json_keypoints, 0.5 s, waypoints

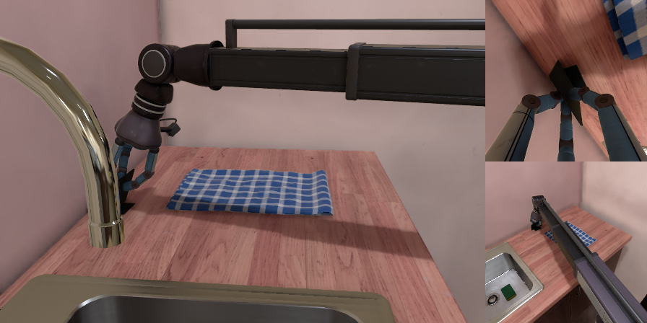R 506 -836 60, 27 -30 -91, 35 91 -20, 4, tips 0 -8 146, 11 7 146, -8 5 146. Camera 896 -37 369, -63 -71 -30, -75 66 -1
{"arm": {"points": [473.9, -799.5, 169.8, 501.8, -846.8, 62.5, 510.3, -824.6, 57.6], "thumb": [0.0, -7.7, 146.4], "index": [10.9, 6.9, 146.3], "middle": [-8.4, 5.1, 146.4]}}

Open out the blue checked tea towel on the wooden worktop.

{"arm": {"points": [473.9, -799.5, 169.9, 495.3, -863.8, 66.2, 516.8, -807.7, 54.1], "thumb": [0.0, -27.8, 146.9], "index": [25.7, 15.0, 146.1], "middle": [-24.1, 14.1, 146.8]}}
